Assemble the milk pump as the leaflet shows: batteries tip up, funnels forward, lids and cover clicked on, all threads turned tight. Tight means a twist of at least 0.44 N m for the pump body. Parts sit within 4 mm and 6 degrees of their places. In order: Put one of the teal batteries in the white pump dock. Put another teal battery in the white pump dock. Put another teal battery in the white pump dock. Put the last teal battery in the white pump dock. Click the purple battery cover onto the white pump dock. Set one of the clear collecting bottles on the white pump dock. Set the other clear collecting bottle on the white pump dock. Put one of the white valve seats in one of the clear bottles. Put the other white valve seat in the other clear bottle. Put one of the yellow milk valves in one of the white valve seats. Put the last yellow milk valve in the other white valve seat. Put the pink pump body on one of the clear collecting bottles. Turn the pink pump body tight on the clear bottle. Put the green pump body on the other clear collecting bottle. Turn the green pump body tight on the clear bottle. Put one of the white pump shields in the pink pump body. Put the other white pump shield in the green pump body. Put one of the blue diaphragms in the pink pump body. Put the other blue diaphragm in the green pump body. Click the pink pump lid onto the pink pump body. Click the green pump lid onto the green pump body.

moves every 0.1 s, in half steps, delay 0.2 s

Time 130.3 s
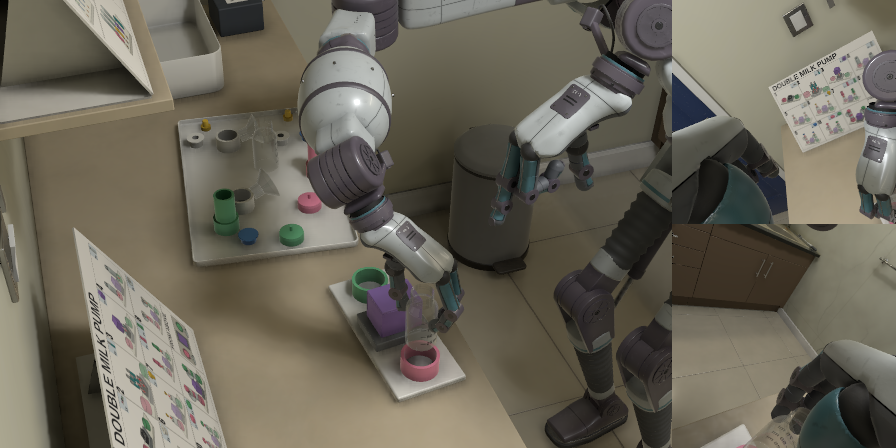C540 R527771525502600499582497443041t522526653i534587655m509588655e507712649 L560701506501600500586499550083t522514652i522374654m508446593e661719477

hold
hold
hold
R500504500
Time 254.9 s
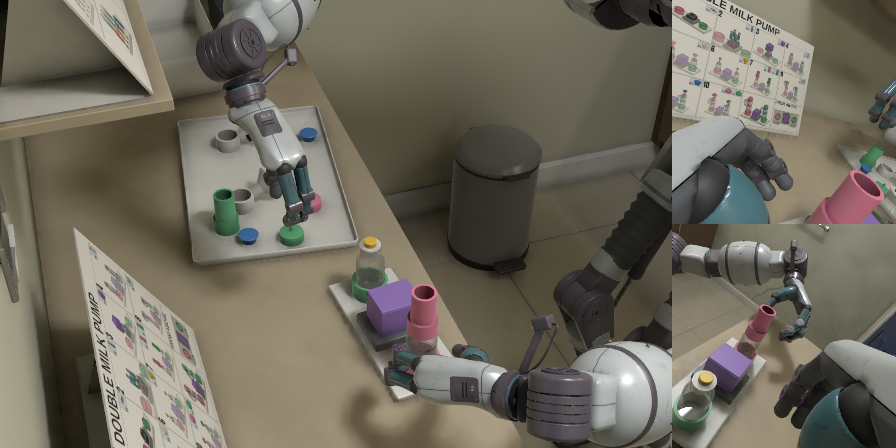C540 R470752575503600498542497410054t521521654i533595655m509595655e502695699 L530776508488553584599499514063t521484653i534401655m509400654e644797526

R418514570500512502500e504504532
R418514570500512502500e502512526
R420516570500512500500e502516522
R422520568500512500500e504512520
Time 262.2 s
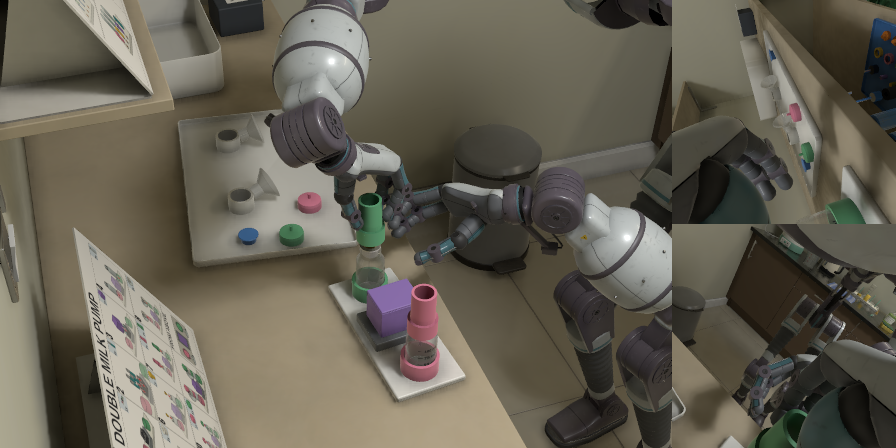C540 R508757568502600502582497557028t521534653i534582655m509582654e506694655 L525780577416537461542500409063t521484653i534400655m509400654e672817556

L500500498
R500502500 L496502498
R500506500e500492498 L486506496e490504500
R500510500502500502500e502486494 L474512492e482502500
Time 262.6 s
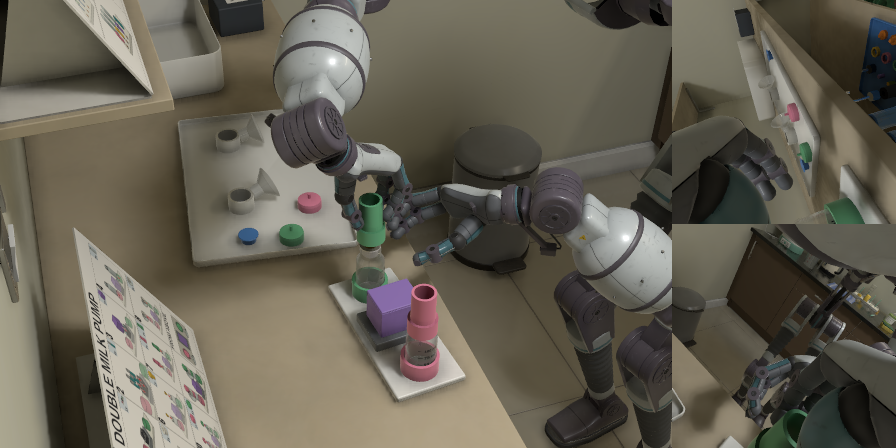C540 R508757568502600502582497557028t521534653i534582655m509582654e506694655 L525780576416538461542500409063t521484653i534400655m509400654e672817556

R500512500e504486492 L464516486e478498496
R500512500502500502500e504488494 L458518482e474496492
R500516502e502496496 L456520480e474496490
R500518500 L458520482e474494490
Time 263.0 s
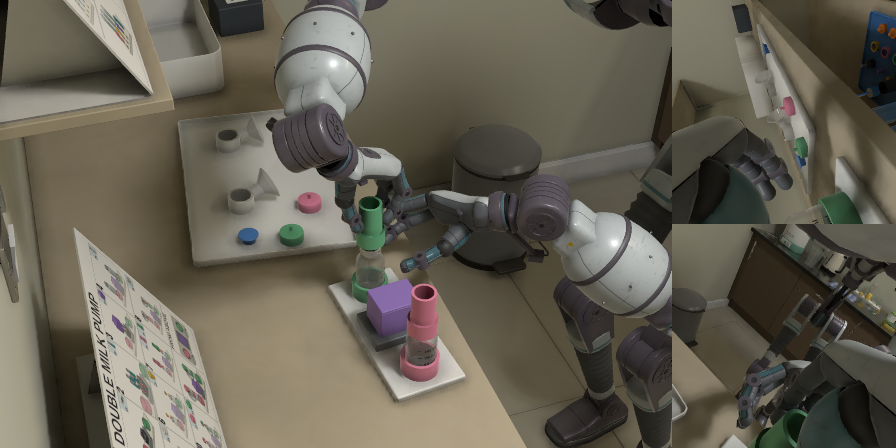C540 R508759568501600503582497557028t521534653i534582655m509582654e506691654 L518783574416538461542500409063t521484653i534400655m509400654e667817555

R498516500 L468514486e480496492
R500516500 L478508490e488498494
R500514500 Le494498496
R500508500 L498502500
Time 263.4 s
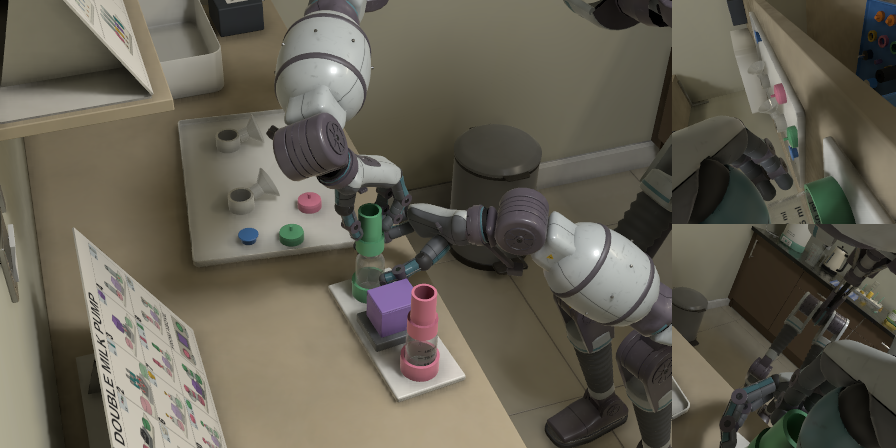C540 R508763568501600504582497557028t521533653i533582655m509582654e506693653 L511787570416538461542500409063t521484653i534400655m509400654e663816553

hold
hold
R500500500
hold
Lt500498501i500502500m500501501
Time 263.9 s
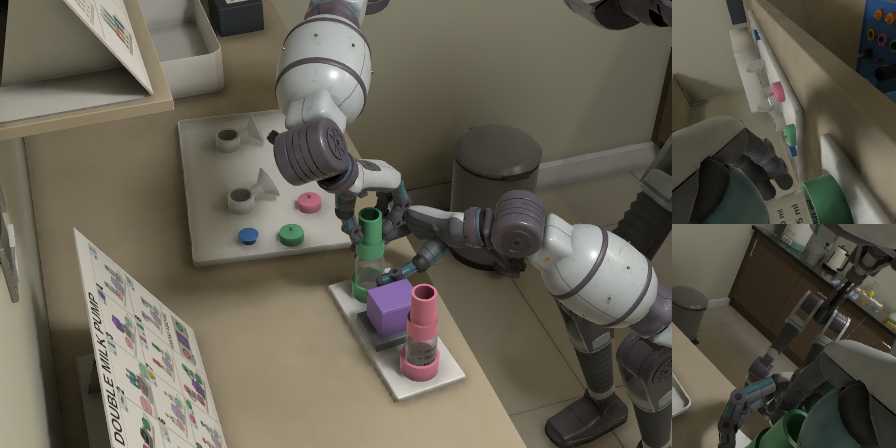C540 R508764568501600504582497557028t521533653i533582655m509582654e506693653 L510787570416538461542500409063t521484653i534400655m509400654e662816553

Lt500494501i500505500m500505501
Lt500491500i500509500m500508500
Lt500489500i500511500m500510500
Lt500489500i500511500m500511500
Lt500502500i500502500m500505500
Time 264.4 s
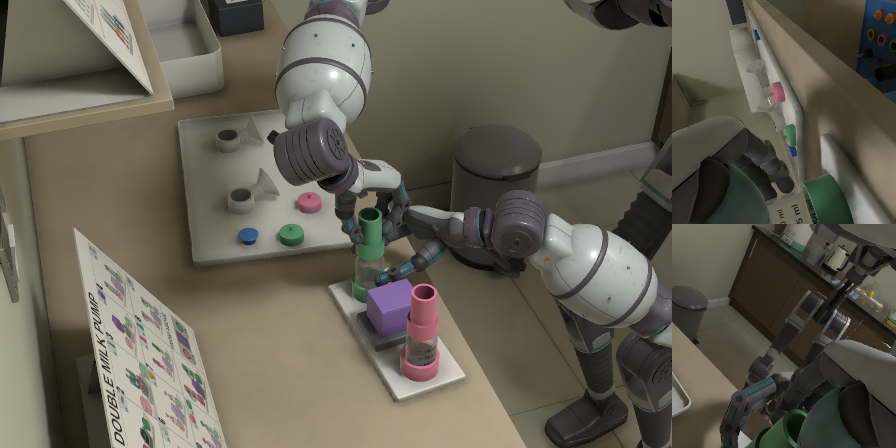C540 R508764568501600504582497557028t521533653i534582655m509582654e506693653 L510787570416538461542500409047t521476653i534409655m509408655e662816553

Lt500495499i499504499m500503499
Lt502481495i499510497m499507496
Lt503467491i498515496m499513495
Lt503464490i498517496m499515495
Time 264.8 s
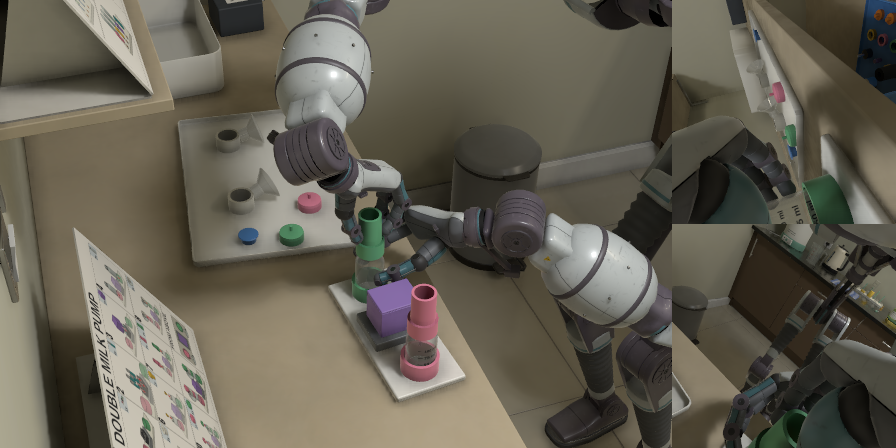C540 R508764568501600503582497557028t521533653i533582655m509582654e506693653 L510787570416538461542500409043t521475653i534412655m509411655e663816553

R500500500500504500500 Lt503465490i498519496m499517495
R500500500500526500500
R500500502500554500500e488504540
R498502504500580500500 Lt504464489
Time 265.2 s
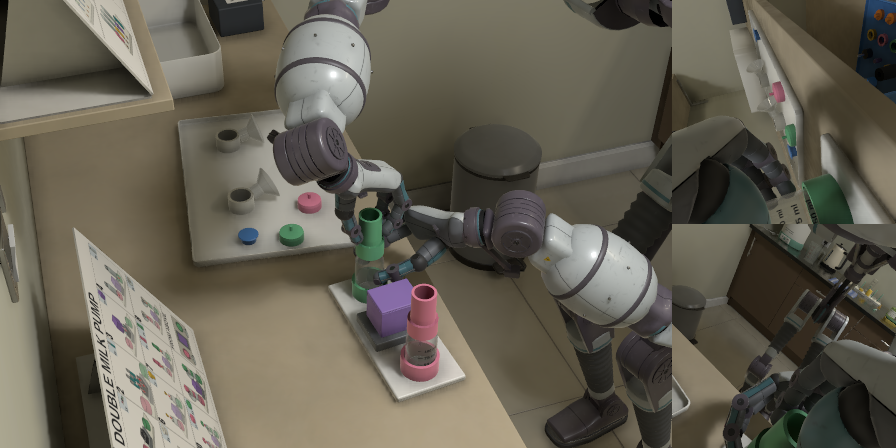C540 R508764568501600504587497550028t521533653i534582655m509582654e506694655 L511787570416538461542501409041t521474653i534412655m508412654e662816553

R498502504500598500500e480502594
R500502504498606498500e482494614
R502502504498608500500
R502502504498610500500e494482626
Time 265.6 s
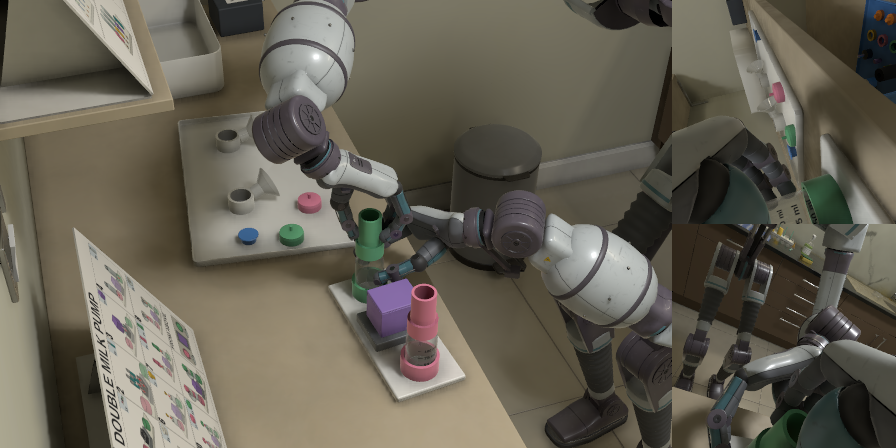C540 R508764568502600503599498485028t521533653i534582655m509582654e502693673 L511787570416538461542501409041t521474653i534412655m508412655e662816553

R502504502496604498500e502468614
R502502502496574498500
R502502502496544498500 Lt503465490i498518495m500516494
R500504500498530500500
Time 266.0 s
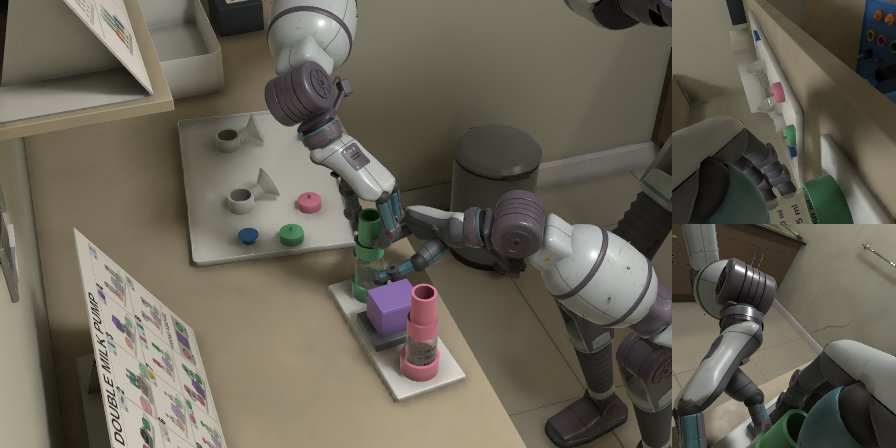C540 R508764568503600500565498424028t521533653i534582655m509582654e502687694 L511787571416538461542500409041t521474653i534412655m508412655e662816553

R500504500498528500500e504476522
R502504500498528500500
R502504502500526500500
R500504500500526500500
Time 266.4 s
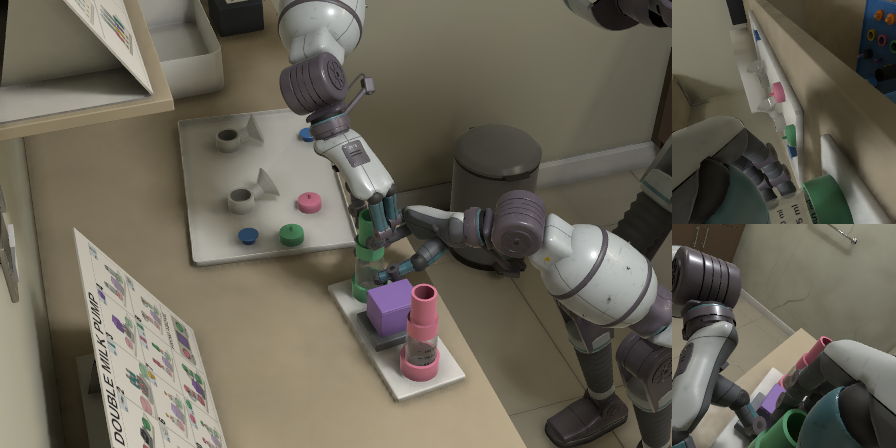C540 R508764568503600499547497412028t521533653i533582655m509582654e503683699 L511787570416538461542501409041t521474653i534412655m509412655e662816553

R500504500500530500500
R500504500500542500500e516436506
R502504500500552500500
R502504500500536502500
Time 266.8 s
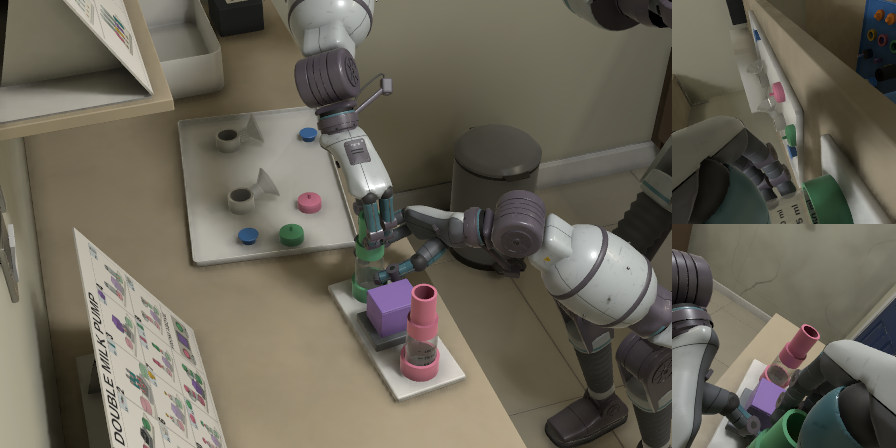C540 R508764568503600498524497403028t521533653i533582655m509582654e506674701 L510787570416538461542500409041t521474653i534412655m509412655e662816553

R502504500500514502500
hold
Rt502520495i498488497m500493499
hold
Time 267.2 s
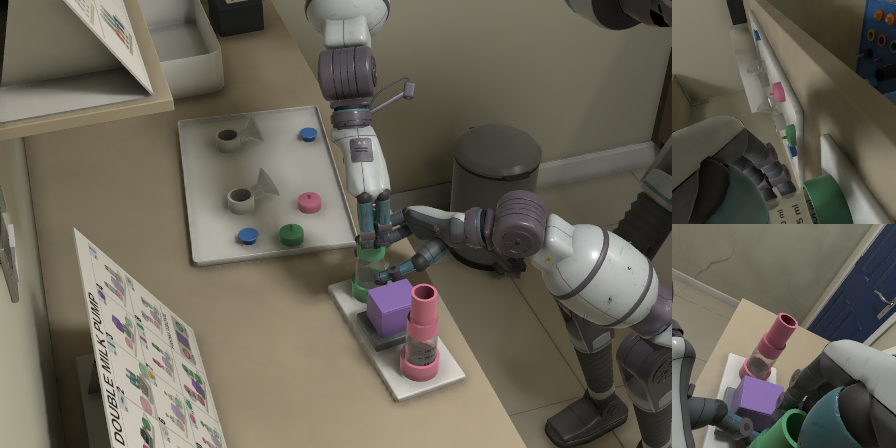C540 R509764568502600497508497400028t521533653i533582655m509582654e508664699 L511787570416538461542501409041t521474653i534412655m509412655e662816553

hold
R500500500
hold
hold
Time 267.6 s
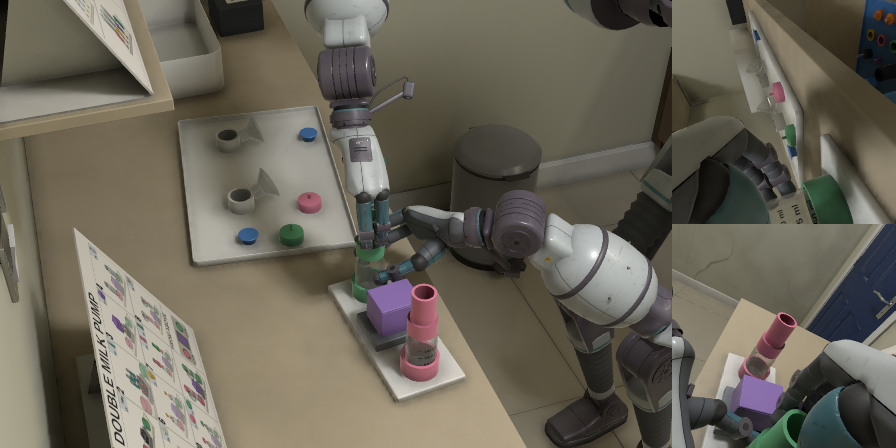C540 R508764568502600497508497400028t520533653i533582655m509582654e508664699 L511787570416538461542501409041t521474653i534412655m509412655e662816553

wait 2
Rt502515496i499491497m500494498
Rt501505499i500497499m500498499
Rt500499500i500501500m500501500
hold
Ri500501500m500501500
Rt500499500i500501500m500501500
Rt500497500i500503500m500503500
Rt500493500i499508500m500507500
Rt501494500i500507500m500507500
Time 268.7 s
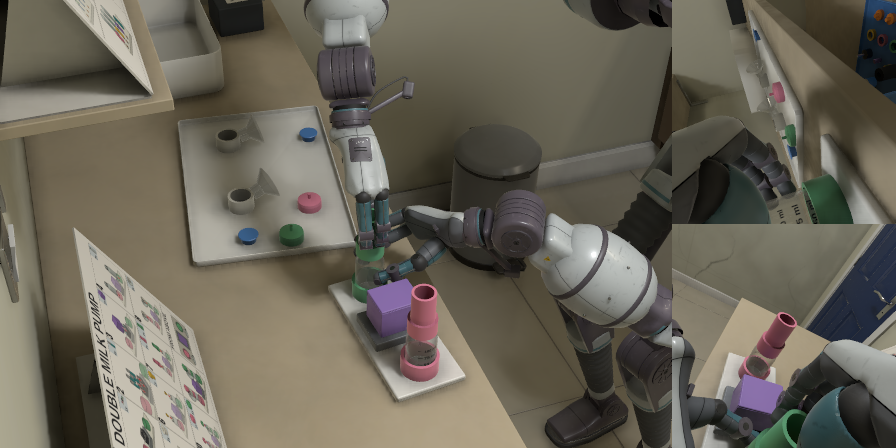C540 R508764568502600497508497400033t520531653i534584655m509584654e508664699 L511787570416538461542500409041t521474653i534412655m509412655e662816553

Rt501497500i500504500m500504500
hold
Ri500499500
R500500500500496500500
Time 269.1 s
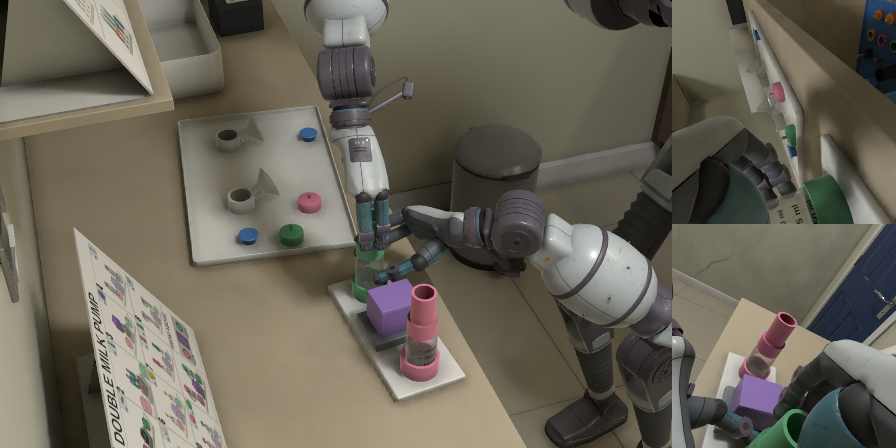C540 R508764568502600497508497400045t521525653i533591655m509591654e508664699 L511787570416538461542500409041t521474653i534412655m509412655e662816553

R500502500500476500500
R500504500500454498500
R498506500500438498500e474602498
R496502500498428498500e480586472
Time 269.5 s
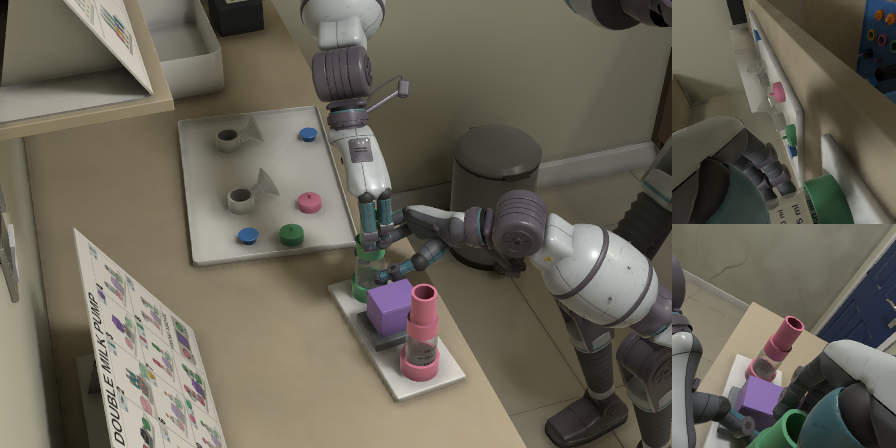C540 R509765568503600498525498403045t521525653i533590655m509591654e505675701 L511787570416538461542501409041t521474653i534412655m509412655e662816553

R500500496500418498500
R502500496500410498500e488556422
R500500496500404498500
R498498496502402500500e500528390
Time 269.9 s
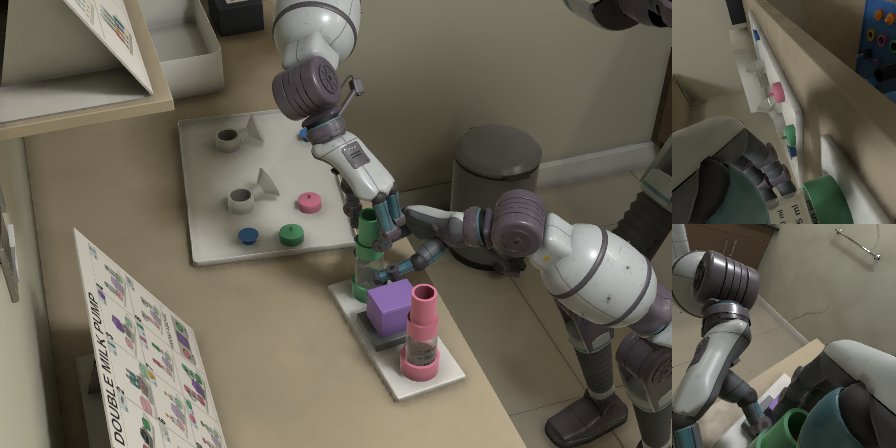C540 R508765569504600499575497434045t521525653i533590655m509591654e502691692 L511787570416538461542500409041t521474653i534412655m509412655e662816553

R500502496502402500500e506516382
R500498496502402500500e514500388
R502500496502402500500
R502498496504402502500e522494398
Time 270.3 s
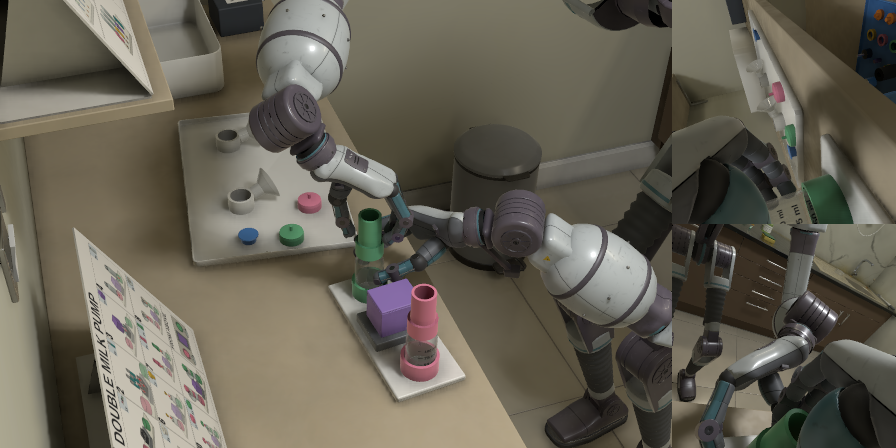C540 R508765568504600501600496501045t521525653i533590655m509591654e502696670 L510787570416538461542500409041t521474653i534412655m509412655e662816553

R502502498504408502500
R500496498502424502500e518484436
R500498498502448502500e516472456
R500498500502474504500
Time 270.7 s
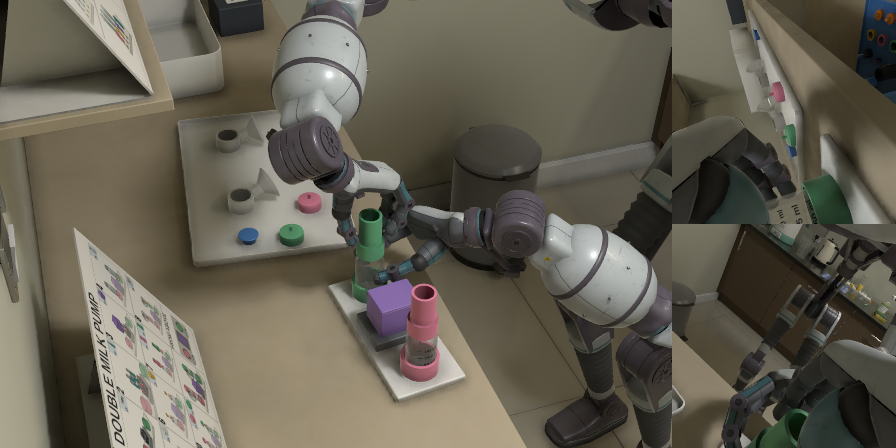C540 R508765568502600502578497562045t521525653i533590655m509591654e506695653 L511787570416538461542501409041t521474653i534412655m509412655e662816553

hold
hold
hold
Rt500503500i500496500m500497500
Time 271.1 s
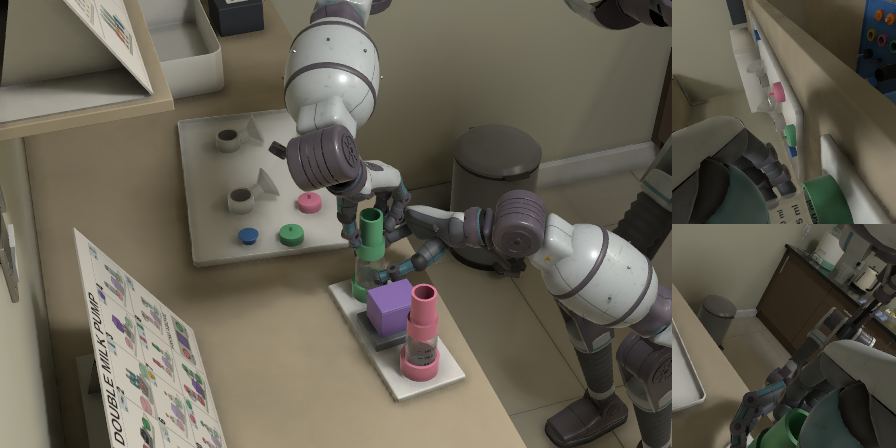C540 R508765568500600503571497570045t521525653i533590655m509591654e507692651 L511787570416538461542500409041t521474653i534412655m509412655e663816553

Rt500507500i500494500m500493500
Rt500510500i500494500m500494500
Rt500504500i500494500m500495500
Rt500499500i500495500m500495500
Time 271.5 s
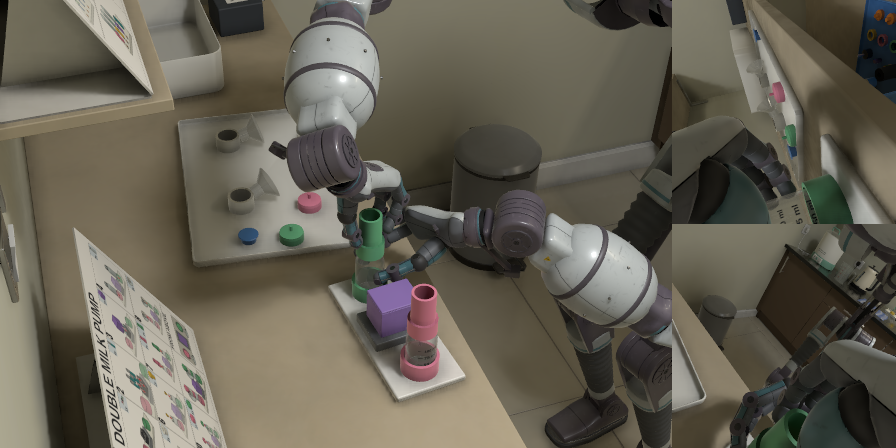C540 R508765568500600503571497570033t521531653i533585655m509585655e507692650 L511787570416538461542501409041t521474653i534412655m509412655e662816553

Rt500503499i500497499m500498499
Rt501510497i500497498m500497498
Rt501516496i499495498m500496498
R500500500500512500500t501514497
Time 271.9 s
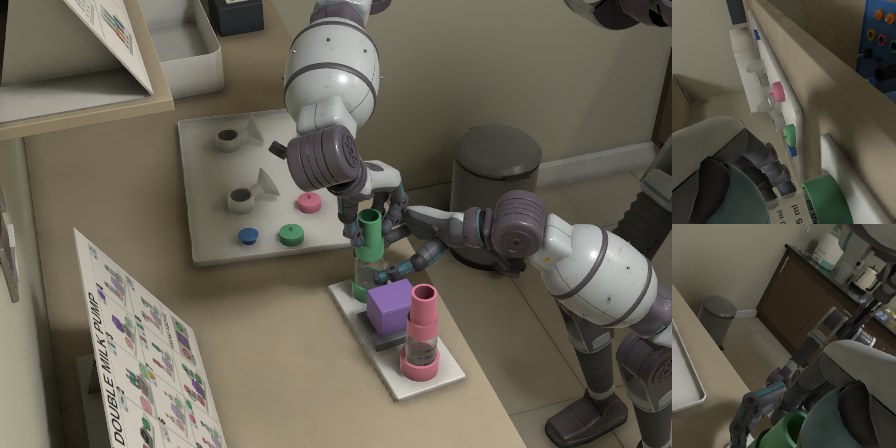C540 R508765568500600504571497570031t521532653i534582654m509583654e507692650 L510787570416538461542501409041t521474653i534412655m509412655e662816553

R500500500500534500500i499493499m500494499e494500518
R500502500500558500500m500494498
R498500502500580500500e482508560
R498502504500594500500e480502584
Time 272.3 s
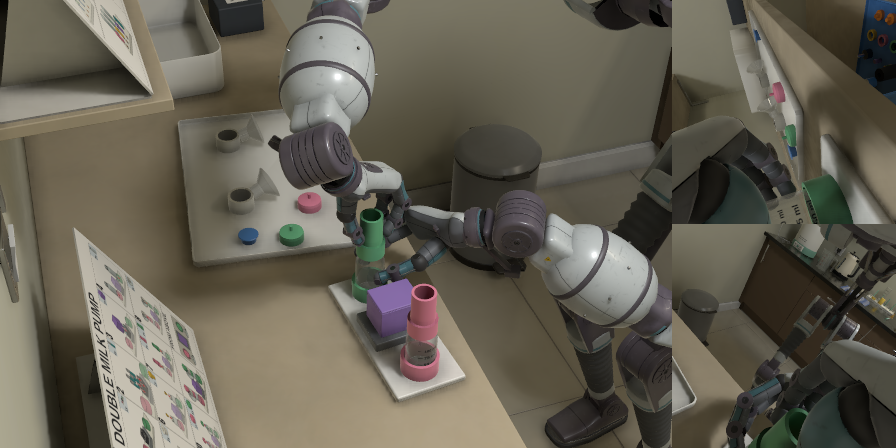C540 R508765568501600504586498552029t521534653i534582655m509584654e506692654 L511787570416538461542501409041t521474653i534412655m509412654e663816553

R498502504498598500500
R500502502498598500500e484496610
R500504502498598500500
R500502502498598500500e494482610
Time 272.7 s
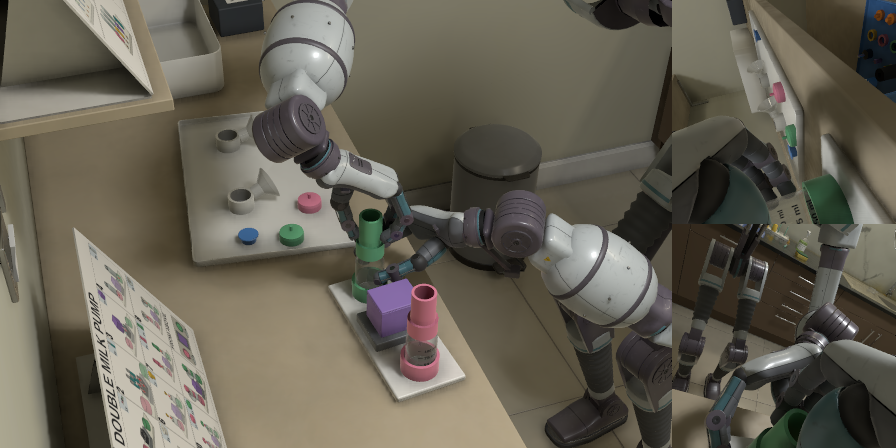C540 R508765568502600503599498483029t521533653i534582655m509583654e502692673 L510787570416538461542501409041t521474653i534412655m509412654e663816553

R500502502496598500500e502466608 Le500500498
R502504502496596500500
R502504502496590500500e514438574 Le502496502
R502506502498582500500
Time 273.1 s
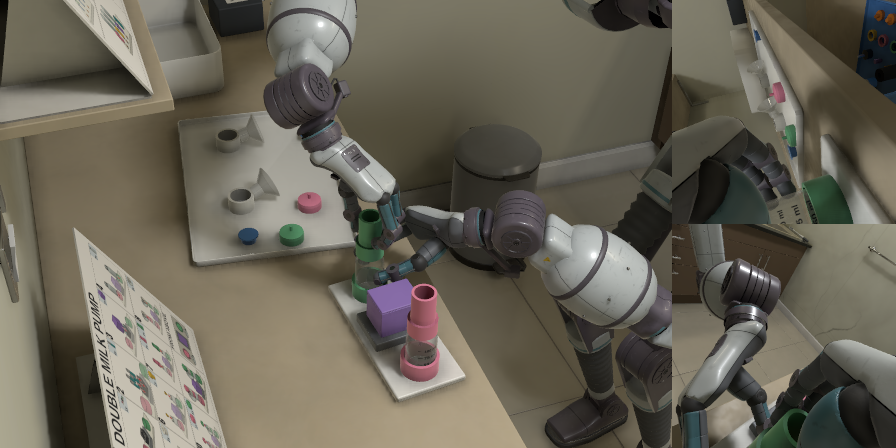C540 R508765568503600501562499422029t521533653i534582655m509583654e503685694 L510787570416538461542501409041t521474653i534412655m509412654e662816552

R502502500498572502500e526402518
R502504500498560502500t503513497e534386490
R502504500498536502500
R500502502
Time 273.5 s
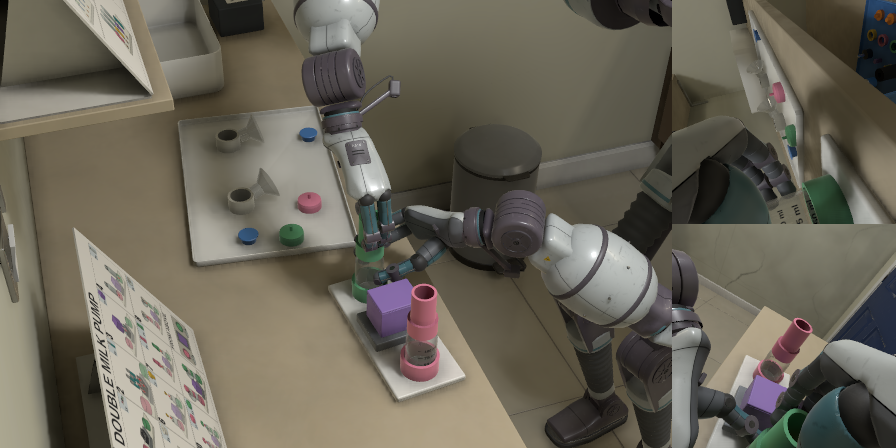C540 R508765568503600498513498401029t521533653i534582655m509583654e508665698 L510787570416538461542501409041t521474653i534412655m509412654e663816553

hold
hold
Rt502510498i499496499m500496499
Rt501503500i500499500m500499500
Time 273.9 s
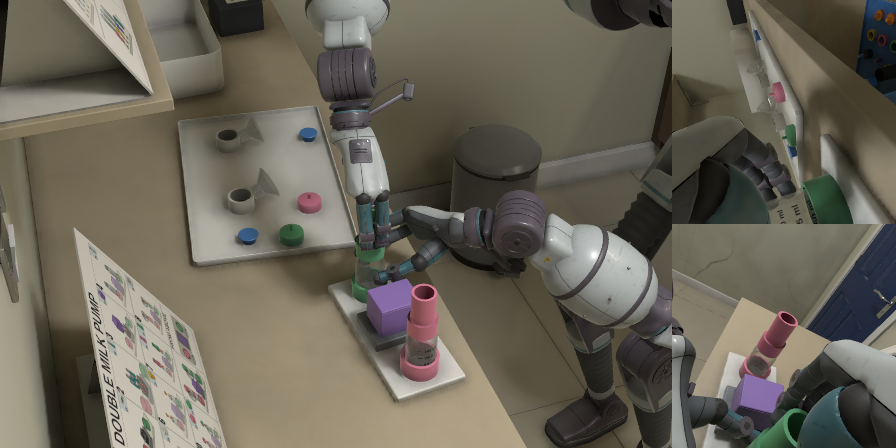C540 R508765568503600497508497400029t521533653i534582655m509583654e510661697 L510787570416538461542500409041t521474653i534412655m509412654e662816553

Rt500499500i500501500m500501500
hold
Rt500499500i500501500m500501500
Ri500501500m500501500
Rt500497500i500503500m500503500
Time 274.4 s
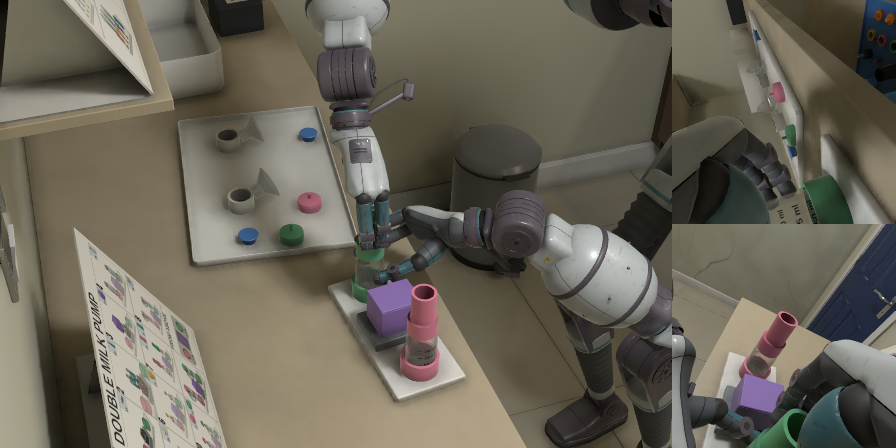C540 R508765568502600497508497400033t521531653i534584655m509585654e510660697 L510787570416538461542500409041t521474653i534412655m509412654e662816553

Rt500494500i500508500m500507500
Rt500495500i500506500m500506500
Rm500503500
R500500500500496500500
R500500498500476500500
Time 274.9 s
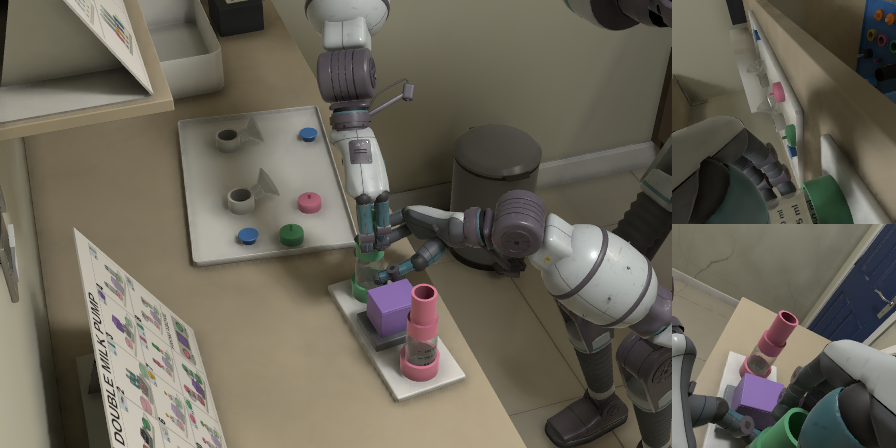C540 R508765568502600497508497400044t521526653i534590655m509591654e510661697 L510787570416538461542501409041t521474653i534412655m509412654e662816553

R498502500500452498500e468606522
R496502502500434498500
R496500500500422498500e476596476
R500500498500414498500
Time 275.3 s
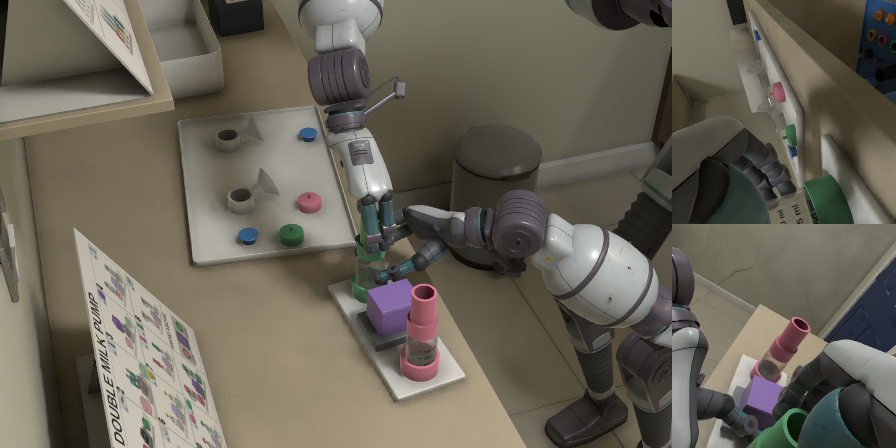C540 R508765568503600498532498405044t521526653i534590655m509591654e504678699 L511787570416538461542500409041t521474653i534412655m509412654e662816553

R502500496500408498500e488556420
R500498496500404498500 Lt504464489
R500498496502402498500e502524390
R500504498502400500500
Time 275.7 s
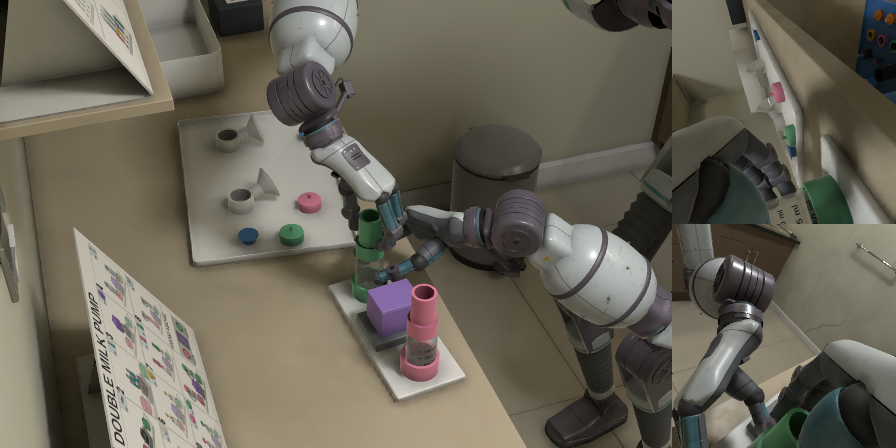C540 R508765569503600499583497444045t521526653i534590655m509591654e502691685 L510787570416538461542500409041t521474653i534412655m509412654e662816553

R500498494502400500500e514506384
R502500496504402500500e520496390
R502498496504402502500
R500498498502412502500e522486422
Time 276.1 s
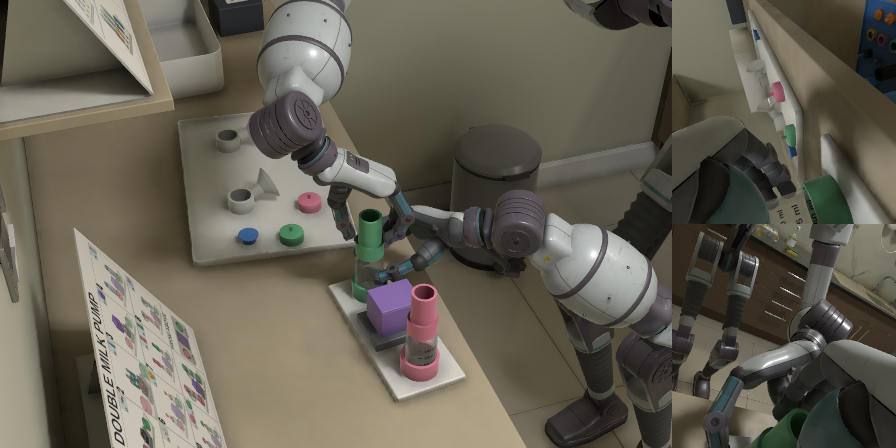C540 R508766568504600501599496514045t521526653i534590655m509591654e504694663 L510787570416538461542500409041t521474653i534412655m509412654e662816553

R500500498502428502500
R500496498502454502500
R502500500504480502500
hold
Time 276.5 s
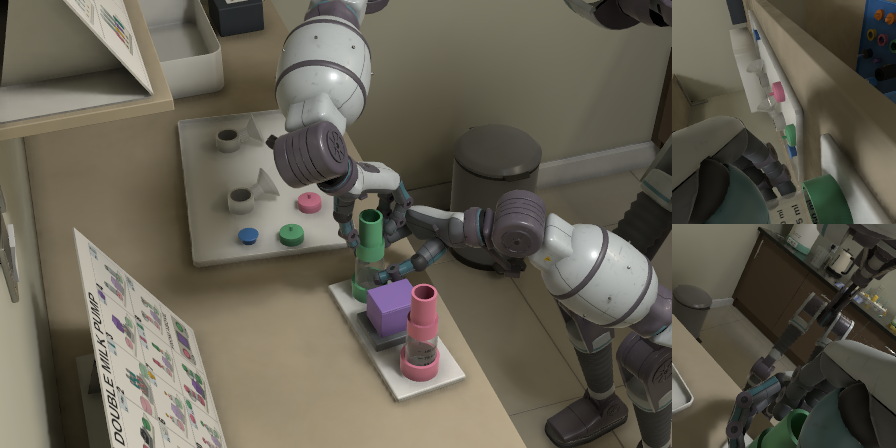C540 R508765568502600502574497567045t521526653i534590655m509591654e507693651 L511787570416538461542500409041t521474653i534412655m509412654e663816553

hold
Rt501501500i500499500m500501501
Rt501504500i500495500m500497501
Rt500505500i500494500m500493500
Ri500494500m500494500
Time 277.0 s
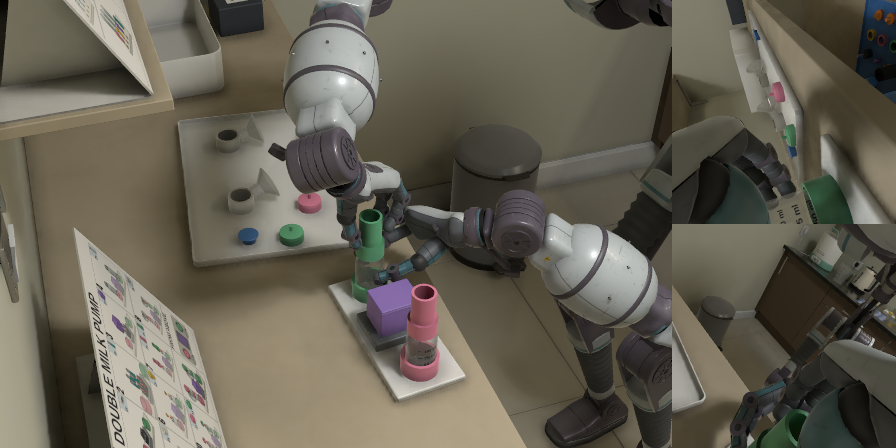C540 R508765568501600504571497570044t521526653i534590655m509591654e507693650 L511787570416538461542500409041t521474653i534412655m509412654e663816553

Rt500504500i500494500m500494500
Rt500503500m500495500
Rt500501500i500498500m500499500
Rt501507499i499497499m500498499
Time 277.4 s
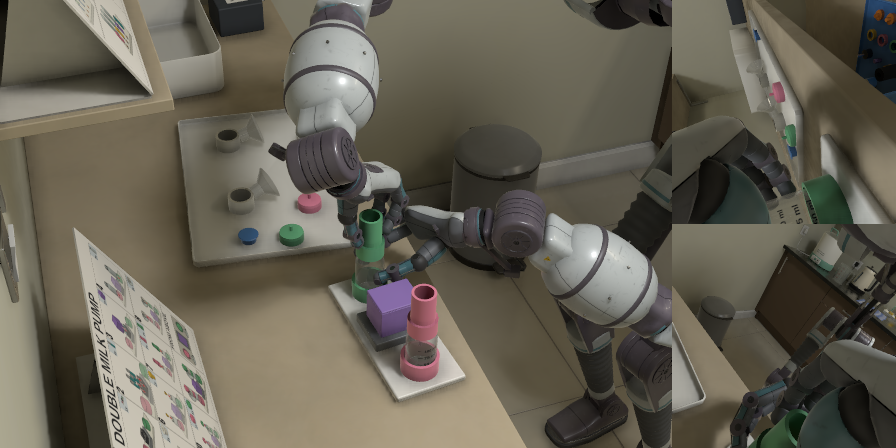C540 R508765568501600504571497570033t521531653i534583655m509584655e507693650 L511787570416538461542500409041t521474653i534412655m509412654e663815553

Rt501512497i499495498m500496498
R498500500500514500500t501514497i499494498m500494498
R498500500500538500500t501514497i499492498m500492498e492504522
R500502502500564502500
R500502502498584502500m499492497e480508568
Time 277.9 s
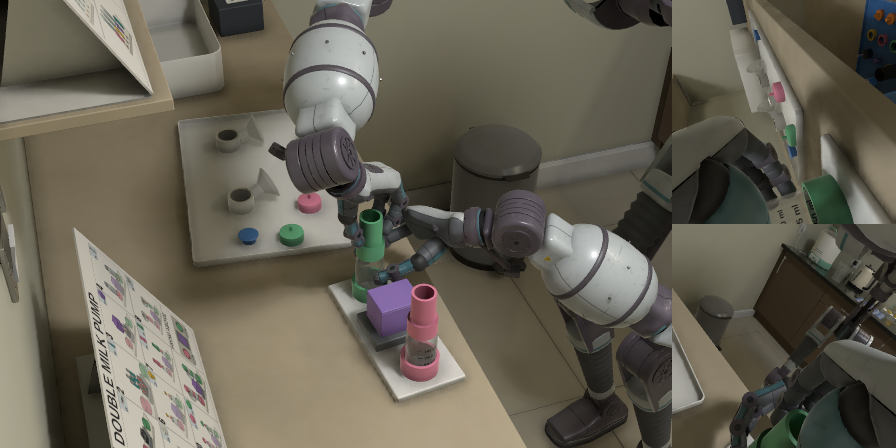C540 R508765568501600504577497564030t521532653i534582654m509584655e507693652 L511787570416538461542501409041t521474653i534412655m509412654e662816553

R498502502498596500500e480500588
R498502502498598498500
R500502502498598500500e484498608
R500502502498600500500e490484614
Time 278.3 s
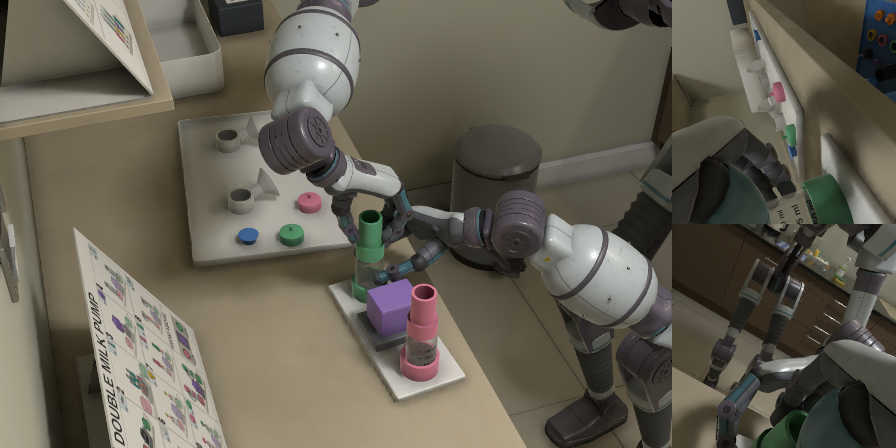C540 R508766568502600503600498507030t521532653i534581654m509583654e503694669 L510787570416538461542501409041t521474653i534412655m509412654e662816553

R500502502498600500500
R500502502498598500500e502470604
R502504502496592500500e510452590 Le502500502
R502504502496586500500
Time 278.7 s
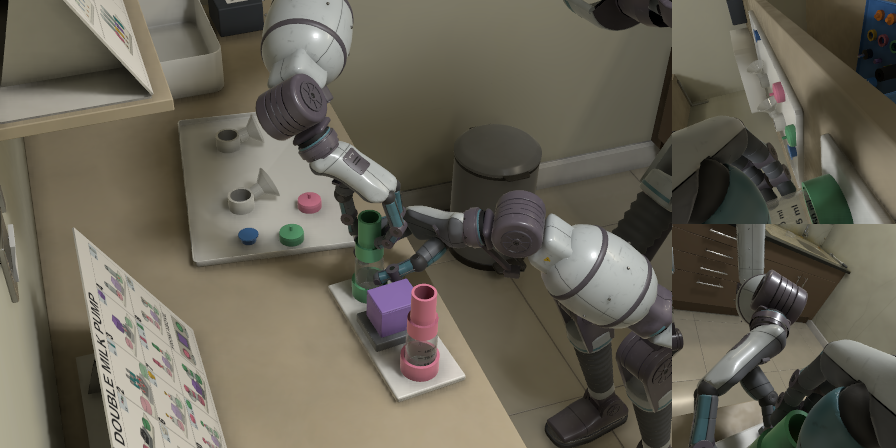C540 R508766568503600502579499438029t521532653i534581654m509582654e502688690 L510787570416538461542501409041t521474653i534412655m509412654e662816553

R500502500496580500500e520420544
R502506502498570500500
R502502502498556502500e532390490
R500502500498532502500
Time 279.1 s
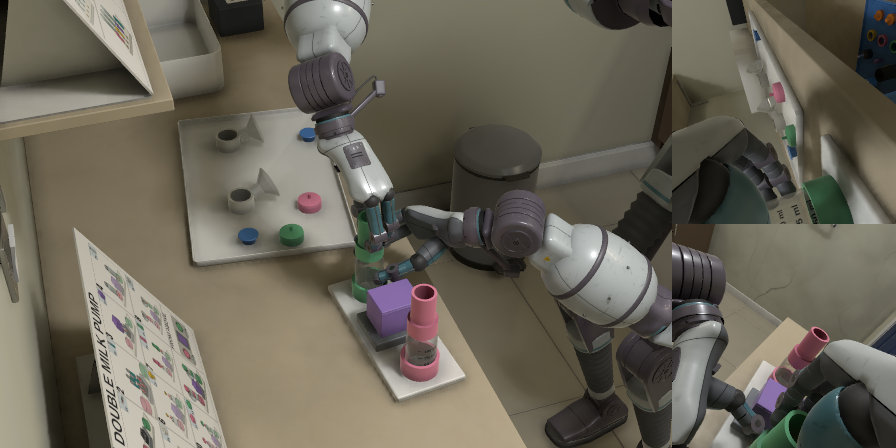C540 R508766568503600499528498404029t521532653i534581654m509582654e506672699 L510787571416538461542500409041t521474653i534412655m509412654e662816553

hold
R498504502500502500500
hold
hold
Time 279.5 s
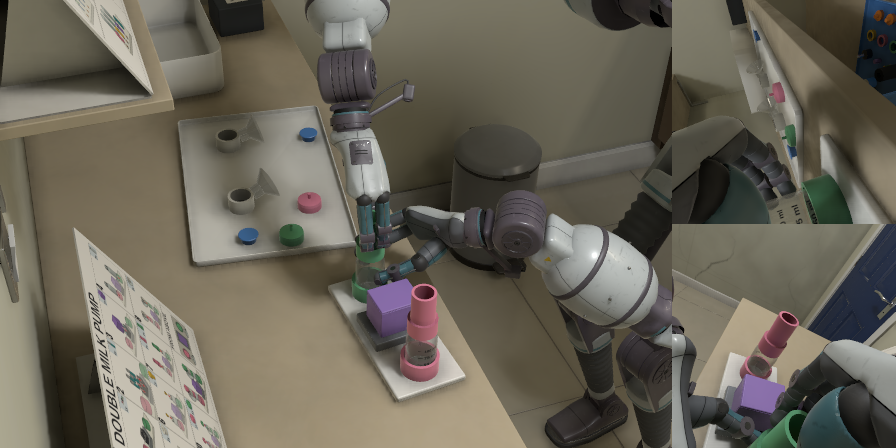C540 R509766568503600497508497400029t521532653i534581654m509582654e509662697 L511787570416538461542500409041t521474653i534412655m509412654e662816553

R500500500
hold
hold
hold
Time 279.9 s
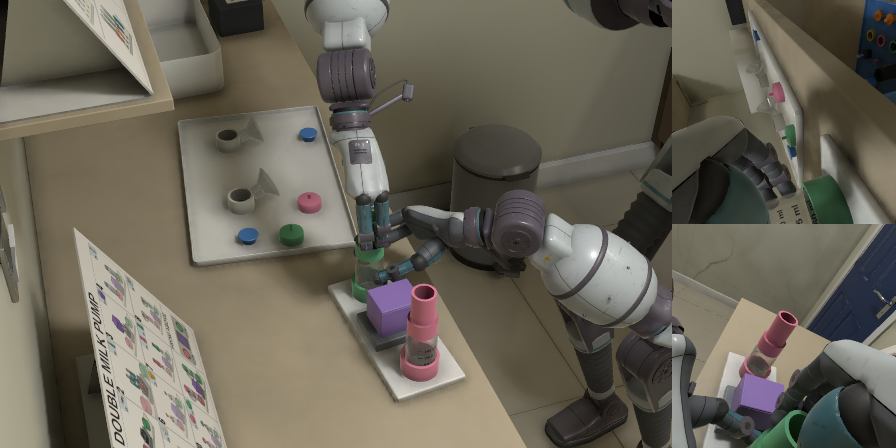C540 R508766568503600497508497400029t521532653i534581654m509582654e509662698 L510787570416538461542500409041t521474653i534412655m509412654e662816553

Rt501512498i499495499m500495499
Rt500504499i500498499m500498499
Rt500499500i500501500m500500499
Rm500501500
Rt500499500i500501500
Ri500501500m500501500
Rt500497500i500503500m500502500
Rt500494500i500508500m500506500
